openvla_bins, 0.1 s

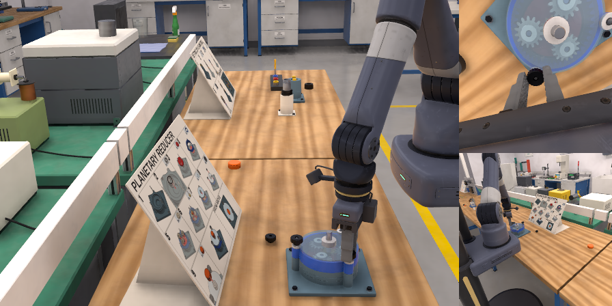R 233 191 1065, 3 93 36, 42 -34 84, 25. Base. Camera 655, -3 -93 -36

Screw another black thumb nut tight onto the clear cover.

128 128 128 127 129 127 92 128 128 128
